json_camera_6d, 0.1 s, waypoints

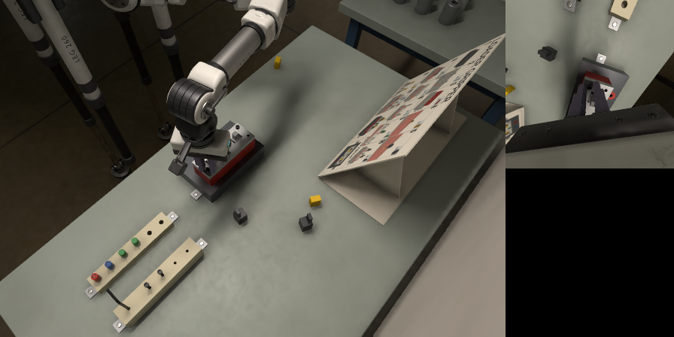R -101 -4 833, 2 49 87, -98 -14 11, 14. Base. Camera 823, -2 -50 -87
{"arm": {"position": [-0.101, -0.004, 0.833], "rotation": [-0.177, 0.857, -0.483, -0.984, -0.144, 0.106], "gripper": 0.014}, "base": [0.000, 0.000, 0.000]}

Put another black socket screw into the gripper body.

{"arm": {"position": [-0.101, -0.004, 0.833], "rotation": [-0.156, 0.860, -0.485, -0.988, -0.125, 0.096], "gripper": 0.014}, "base": [0.001, 0.001, 0.000]}
